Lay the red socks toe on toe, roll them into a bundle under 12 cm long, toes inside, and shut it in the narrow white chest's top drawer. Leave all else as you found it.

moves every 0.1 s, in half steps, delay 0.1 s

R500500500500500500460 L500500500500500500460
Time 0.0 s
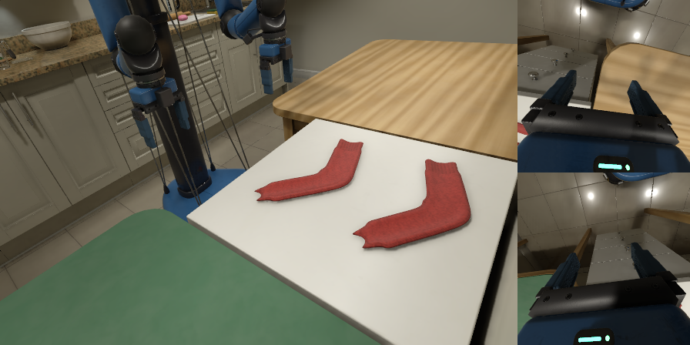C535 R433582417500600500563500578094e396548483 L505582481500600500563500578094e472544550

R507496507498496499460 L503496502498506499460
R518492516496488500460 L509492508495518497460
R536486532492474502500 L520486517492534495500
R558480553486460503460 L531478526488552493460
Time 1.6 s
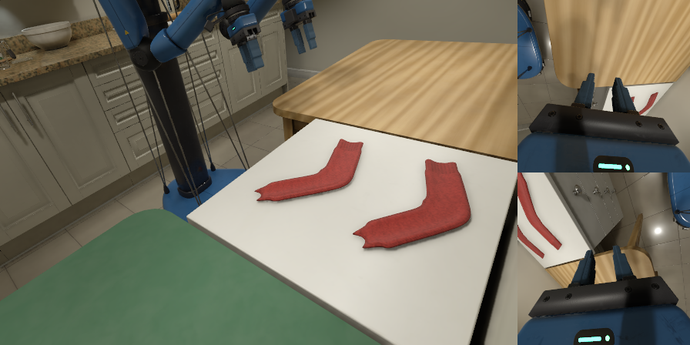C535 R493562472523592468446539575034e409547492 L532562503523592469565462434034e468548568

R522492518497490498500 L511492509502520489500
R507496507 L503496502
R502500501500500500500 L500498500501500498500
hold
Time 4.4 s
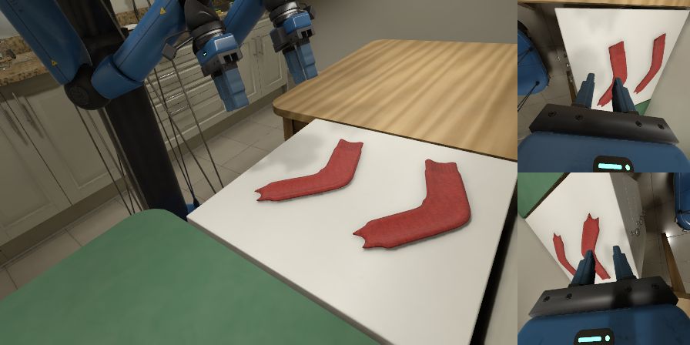C535 R483561394524591467445541573034e399547415 L522561424524591468555459427034e458548490

B534497500
B533497500
B530497500
B525497500
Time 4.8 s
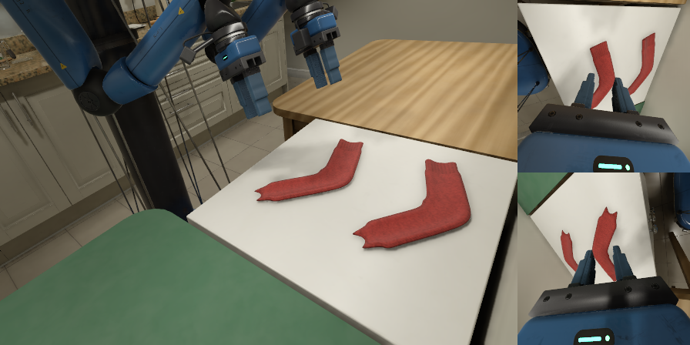C535 R493561385524591467445541573034e407547407 L532561415524591467555459427034e466548482

B520497500
B514498500
B507499500
hold
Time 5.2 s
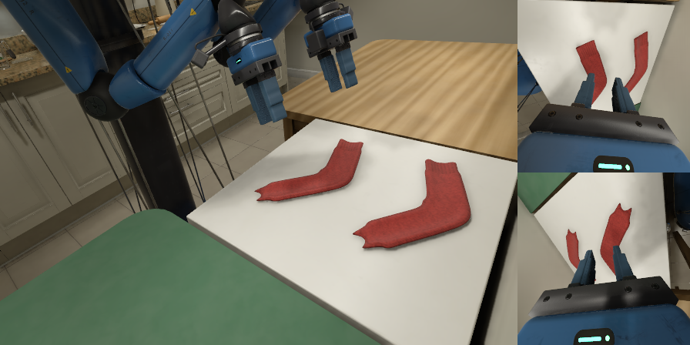C535 R498561379524591467445540573034e414547399 L538561408524592468555460427034e473548474

hold
hold
hold
hold
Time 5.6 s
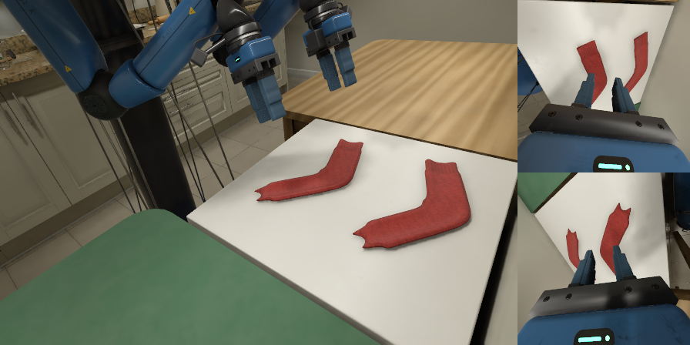C535 R498561380524591467445541573034e414547400 L537561409524591467555459427034e472548475

R501500498
hold
hold
hold
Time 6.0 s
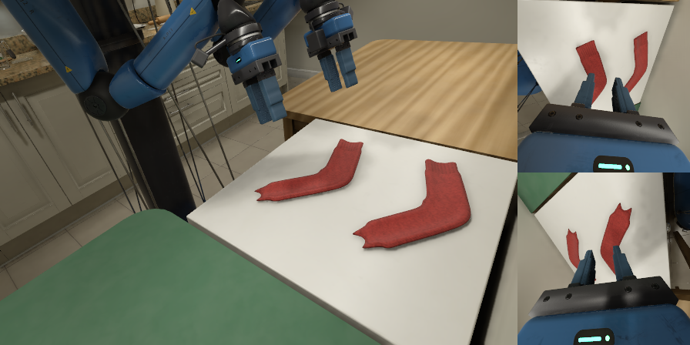C535 R498561379524591467445541573034e414547399 L537561408524591468555459427034e473548474

R500504500 L500504500
R500520500e500518500 L500520500e500518500
R500536500e500536500 L500536500e500536500
R500544500e498544499 L500544500e499544502
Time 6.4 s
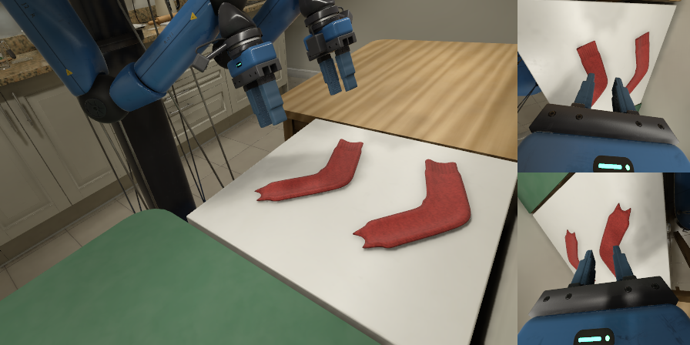C535 R498565379524591467445541573034e414550400 L537565409524591468555459427034e472552475

R500544500e497542501 L500544500e499542502
R500538500e500540500 L500538500e500540500
R500524500e504534500 L500524500e505534496
hold
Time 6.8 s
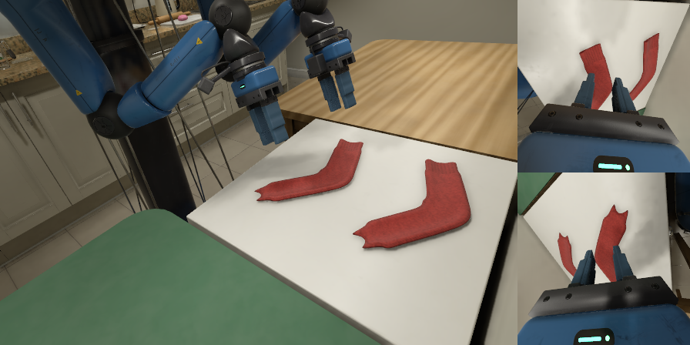C535 R498574379524591467445541573034e414559400 L537574409524591467555459427034e472561475

hold
hold
hold
hold
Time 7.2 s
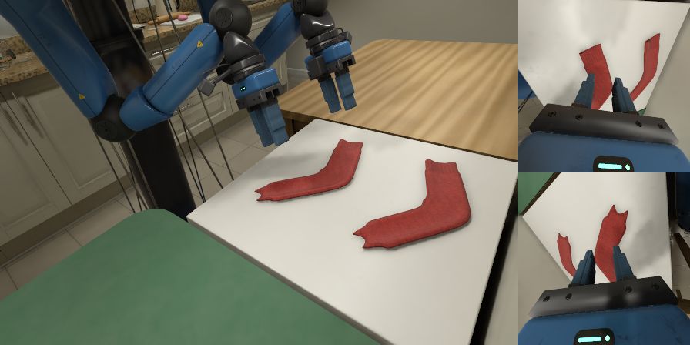C535 R498574379524591467445541573034e414559399 L537574409524591467555459427034e473561474

R497512501505500503500 L498514499505500503500
R497528501511500509500 L498530499513500510500
R496554500521500515500 L498552499524502519500
R494574499531502523500 L496572500532502524500
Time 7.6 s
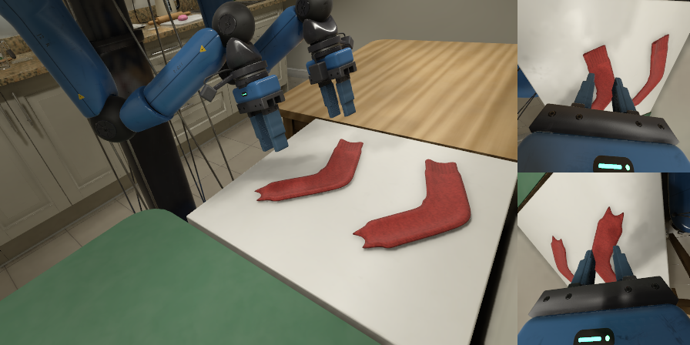C535 R497580379518595476443531576034e415559398 L537580409517596477557471423034e476560471

R494580499532502524500 L494578499534500525500
R496572500530500520500 L496574500531500523500
R497556501521500515500 L497556501520502514500
R497540501513500510500 L496540502510500506500
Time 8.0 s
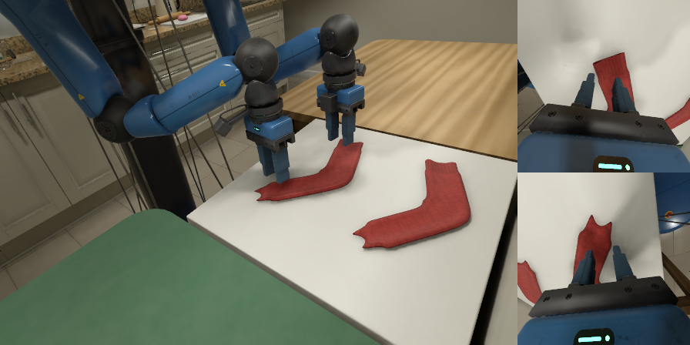C535 R496596379502600497441504581034e419558395 L536596408501600498559498419034e481558465

R499524502507500504500 L498526503503500502500
R499514502503500502500 L500514500
hold
L500508500
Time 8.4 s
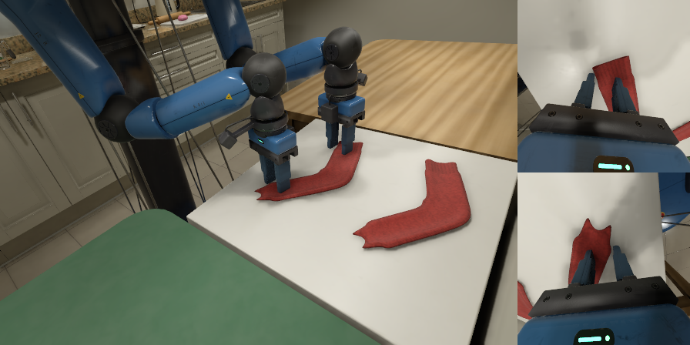C535 R496599379501600500441501581034e420558395 L536599408501600499559499419034e481558465

hold
hold
R499508502502500501466 L499508502501500503490
L499508502501500503490
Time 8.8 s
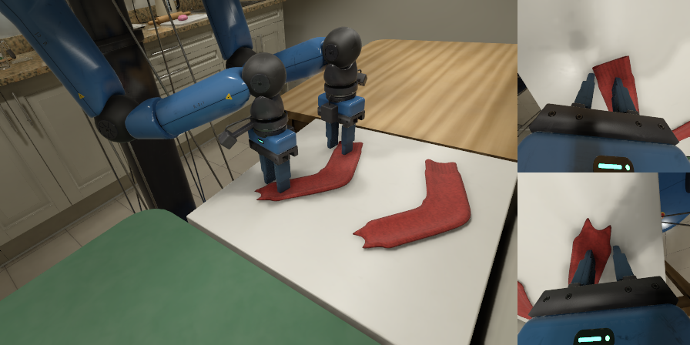C535 R496599379501600500441501581034e420558395 L536599408501600499559499419034e481558465

L500508500502500501490
hold
R497508501
L498508503502500501490
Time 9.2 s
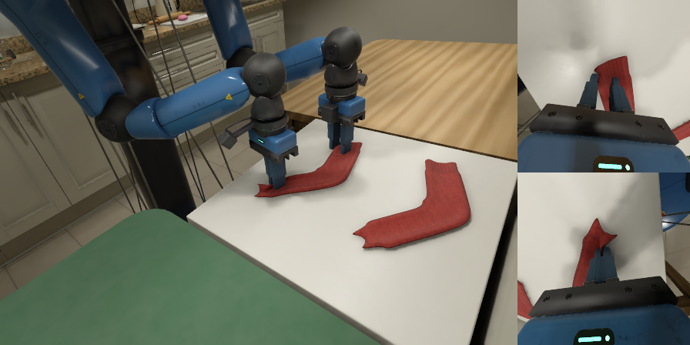C535 R497599379501600500441501581003e420558395 L536599408501600499559499419024e481558464

L498508503502500501490
L499508502502500504490
hold
L498508503502500501492
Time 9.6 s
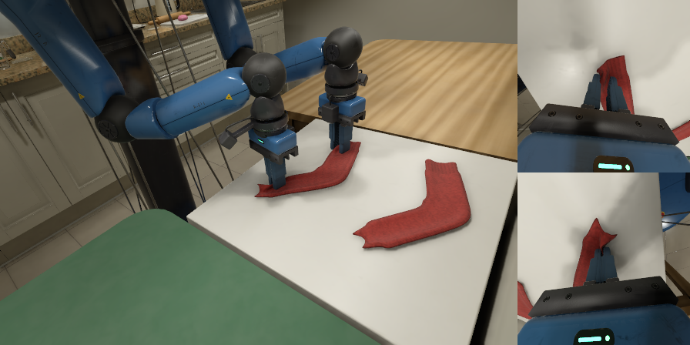C535 R496599379501600500441500581003e420558395 L536599408500600500559499419014e482558464

L498508503502500501493
L498508503502500501493
L499508502502500501493
L499508502502500501495
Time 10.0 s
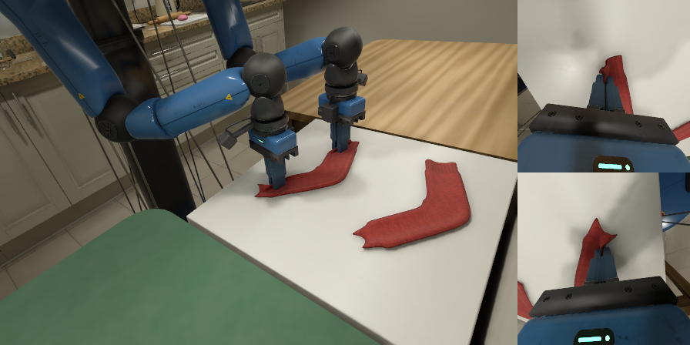C535 R496599379501600500441500581003e420558395 L536599408501600500559499419006e482558464

hold
hold
hold
hold
hold
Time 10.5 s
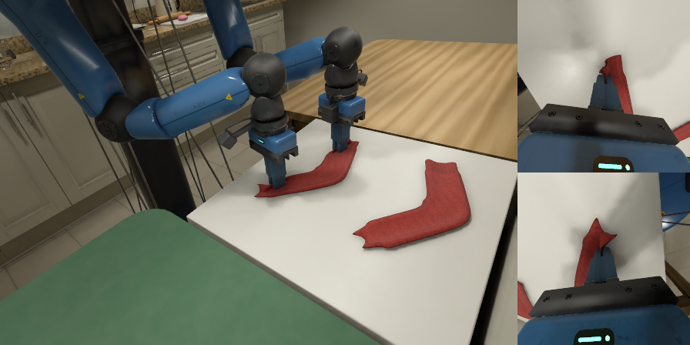C535 R496599379501600500441500581003e420558395 L536599408501600500559499419003e482558464

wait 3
R499498497496500500500 L501498498497500498500
R501484494490500494500 L503484495491500495500
R508458486482500487500 L509458489482500487500
R516434481475500483500 L516434481473500482500
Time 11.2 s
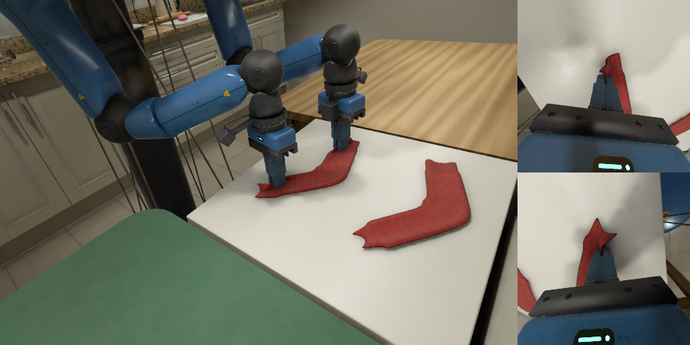C535 R497595377506600493441509580003e418558396 L537595407506600493559491420003e480559466

R526420471473498479500 L526420471473498479500
R540418461473494479500 L537418461473496479500
R556424449475494480500 L550424451476494481500
R568436440479494485500 L563436444480492486500
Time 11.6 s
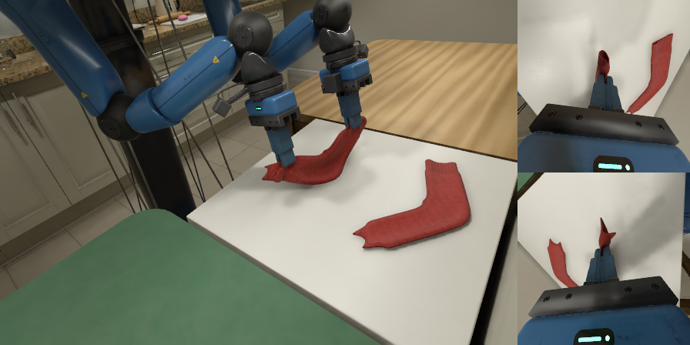C535 R506577369521594474442534574003e423557396 L545577399521594474558466426003e482558464

R576458434488494493500 L571460440489494491500
R580480431497496498500 L573482436497496498500
R580494431500496500500 L573492432500496500500
R581498430502496501500 L575496433502496501500
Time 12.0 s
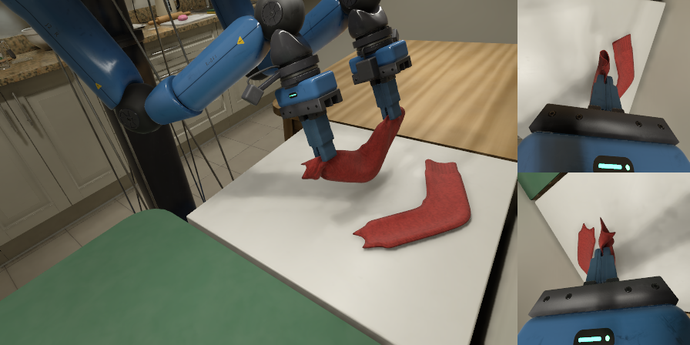C535 R521571356524592470441539570003e434552391 L559571387525592470559461429003e491554456

R580498429504498500500 L574498434502498501500
R579500430504498500500 L573500436502498501500
R580500431502496501500 L572500433502498501500
R579500433502496501500 L571500435502496501500
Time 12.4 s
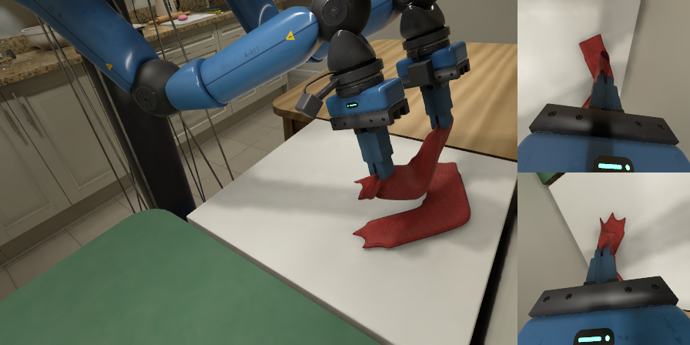C535 R541571339524593473438536570003e454536380 L577571370524593473561464430003e508538439

R570502441502498501500 L563502444502496501500
R560504450502498501500 L555504451502498501500
R542510464 L538510467
R503526502 L501526503500500500500
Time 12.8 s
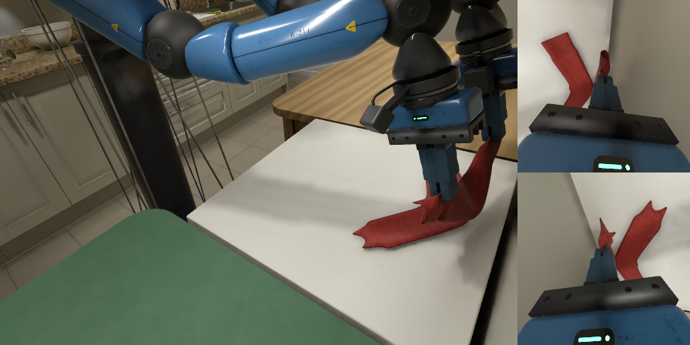C535 R554572327523594474437534569003e467519372 L590572359523594475563466430003e519523430

R471542537 L470542535
R458548552 L456546551
R456546551 L456544551
R462552540502500501500 L464550541
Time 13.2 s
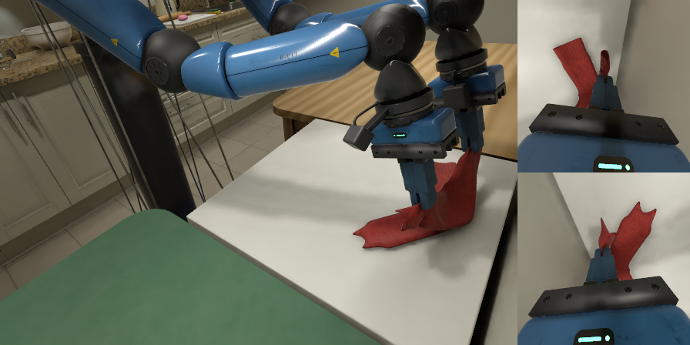C535 R548580335523594474437535569003e461529376 L583580367523594474563465431003e513533436

R474556529 L474556529
R484552519 L484554516
R491544511 L491544511
R494530506 L494528506
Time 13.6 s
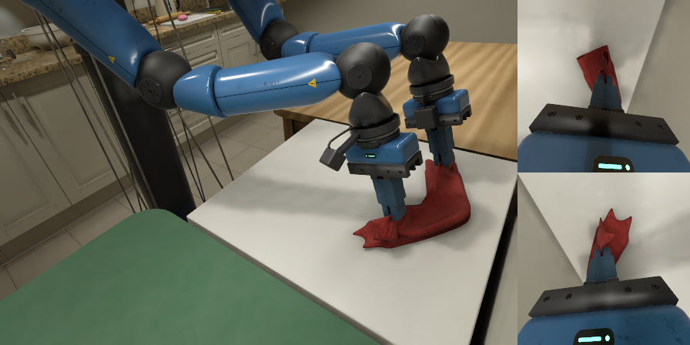C535 R543593341523594475437534570003e453537381 L578593373523594475563466430003e506542443

R497516505 L495516504
L499508502
L499502502
hold
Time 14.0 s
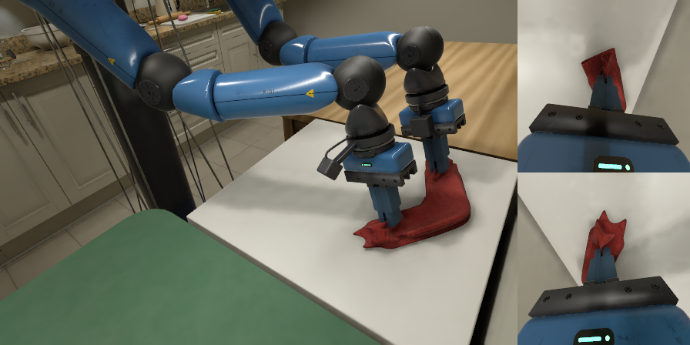C535 R542595342523594475437534570003e453538381 L577595373523594474563466430003e506542443

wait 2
R498500499500500500521 L500498500500500500521
hold
R500500500 L500500500
hold
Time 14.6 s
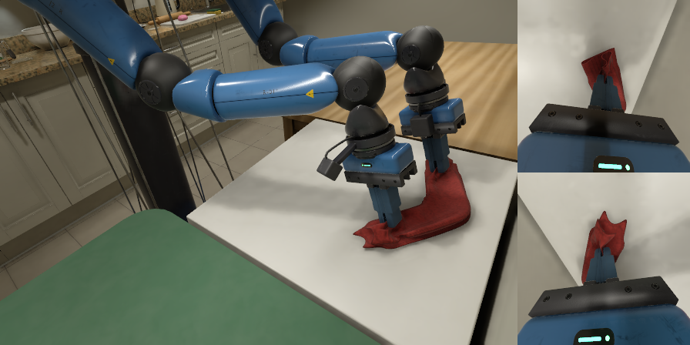C535 R542595341523594475437534570015e453538381 L577595373523594475563466430003e506542443

hold
hold
R499496502 L499496502
R496488502 L496488502
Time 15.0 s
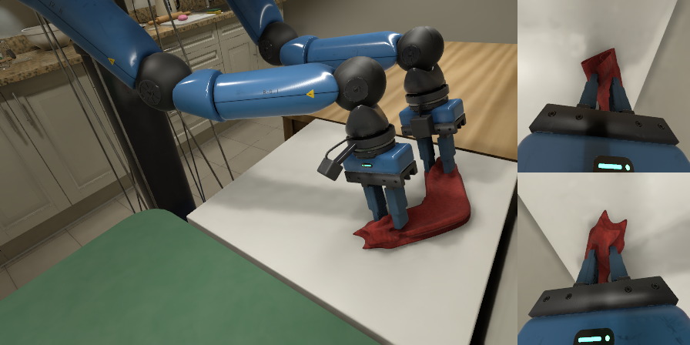C535 R542595341523594475437534570024e453538381 L577595373523594475563466430024e506542443

R492478505501504498522 L494476506500496500522
R489466507502514497500 L495464509498484503500
R489462507506534494500 L494462510496466507500
R489472503511564490500 L497474510492438514500
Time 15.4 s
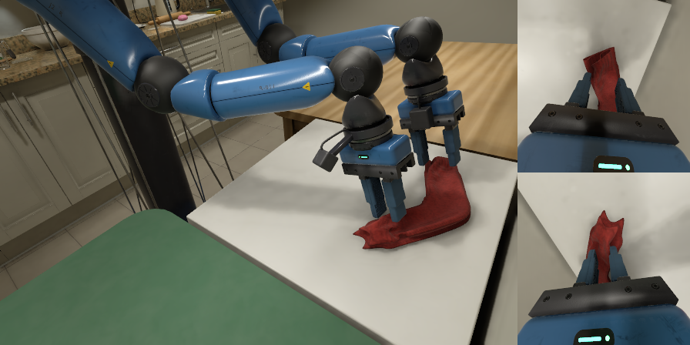C535 R541590343523594474443534575027e451539382 L576589375523594476570466437046e505543444

R490486501517588487500 L499488509487414518500
R490492501518596485500 L500492507487406518500
R488492500518598485500 L500492507486404520500
R488492500519596483500 L500490507486404520500
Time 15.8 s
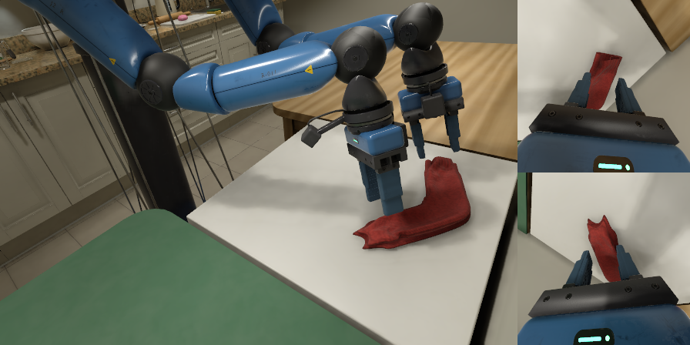C535 R539586343516595473496528596046e453538382 L576586377525595482595472486046e505542443

R488490500517596482500 L498490508486404520500
R488490500516598484500 L496492507486406520500
R490492501518596485500 L499492506486408520500
R492492502517586487500 L500492507489414519500
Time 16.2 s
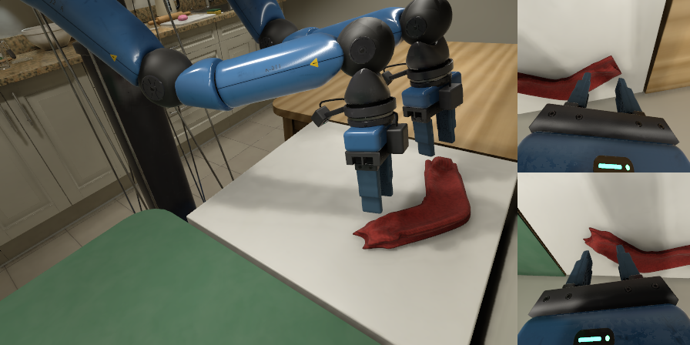C535 R536584343509597477565512575046e455536381 L576585378521597488582489556046e507540440

R492492502514572488500 L500492504491428515500
R495494501510552492500 L499494502492450509500
R495498501505530496500 L496496502497470505500
R497498501502512497500 L499498502499488502500
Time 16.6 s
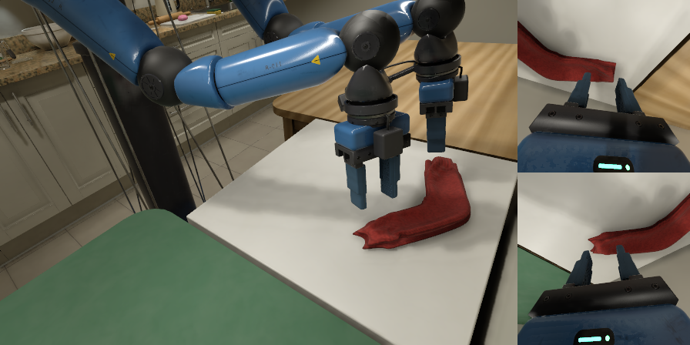C535 R535583343507598484596498528046e455535379 L576583379516598491540502592046e509537439

hold
R502500501500500500500
L500500500500500500500
R500498500
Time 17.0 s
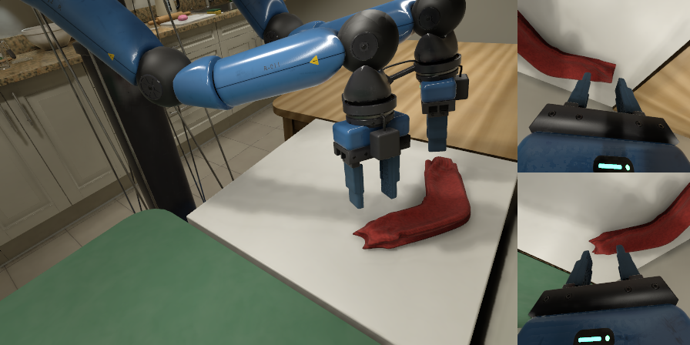C535 R534583343507598484597497525046e455535379 L576583379515598491537502593046e509537439

hold
hold
hold
hold
R500508493 L505508496
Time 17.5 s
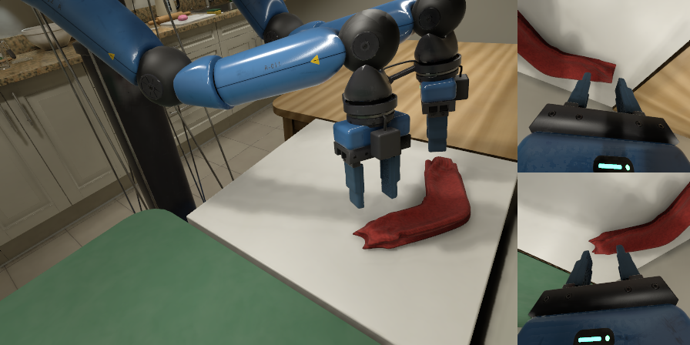C535 R534583343507598484597497525046e455535379 L576583379515598492537502593046e509537439

R502522485 L511522493
R504542474 L523542485
R504556465500502500500 L530556481
R502554473 L523554485
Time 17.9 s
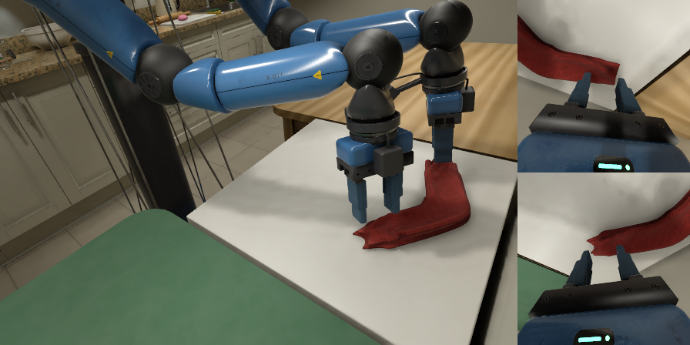C535 R535592338506598484597498524046e456533376 L580592376515598492537502593046e513533436

R502540489 L510542494
R499528497 L502528501
R498514499 L499514502
R499506502 L499510502
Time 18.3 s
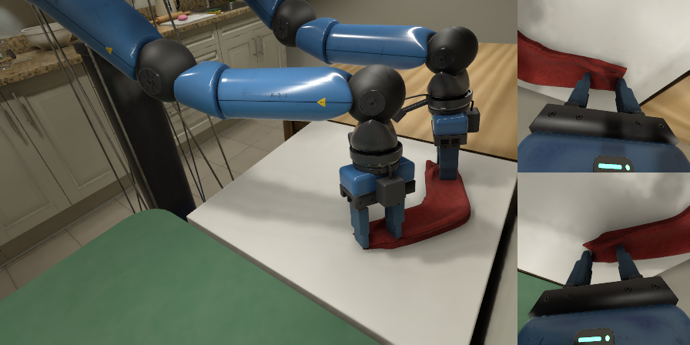C535 R535598336507598484597497524046e457532375 L582598375516598491537502593046e515530435

hold
hold
hold
hold
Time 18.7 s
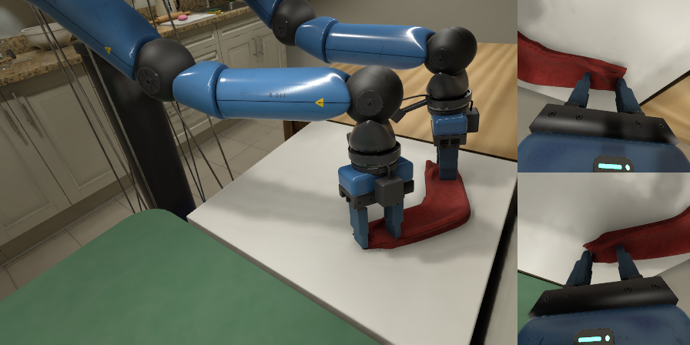C535 R535598336507598484597497524045e457532375 L582598375516598492537502593046e515530435

L499510502
R500506500499500502490 L499510502499502502490
R503506499499500502490 L498510499499502502490
R504506500502500501490 L498510496499500502490
R510506503 L495510492
R512506503499500502490 L494510487500500500490
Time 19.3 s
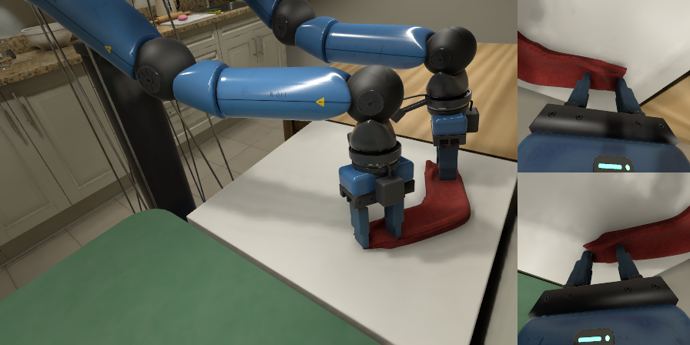C535 R536598337508598484597496524035e458531375 L581598375516598491537503593037e515530434

R516504505499500502490 L493510484500500500490
R516504505499500502490 L491510483499500502490
R511506502499500502490 L493510489501500503490
R504506500502500501491
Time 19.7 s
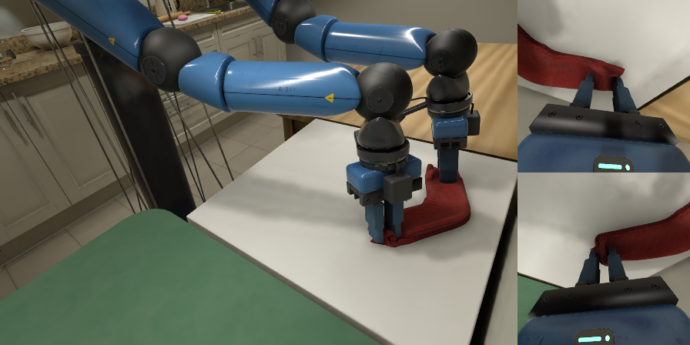C535 R539598337507598483597497524015e462527375 L580598372516598491537502593029e515528432

R500506500502498501492 L497510501499500502490
R498506499499498502495 L497510501499500502490
R498506499499500502500 L499510502500500500491
L499510502500500500491
